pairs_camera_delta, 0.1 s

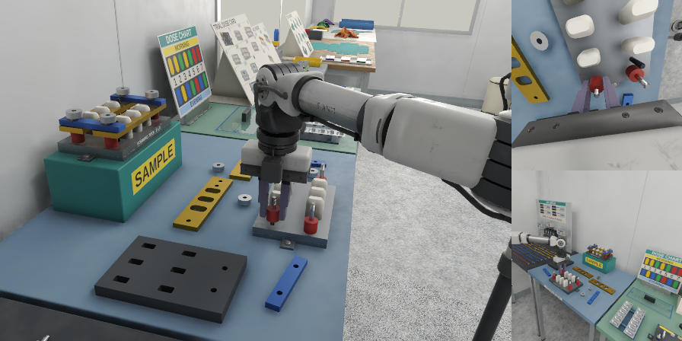R 31 71 729, -4 90 44, 97 14 -21, 23. Base. Camera 429, 4 -90 -44

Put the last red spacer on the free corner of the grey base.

position x=+0 y=+10 z=+5 grip=+12 | base forward=+0 left=+0 turn_left=+0.0
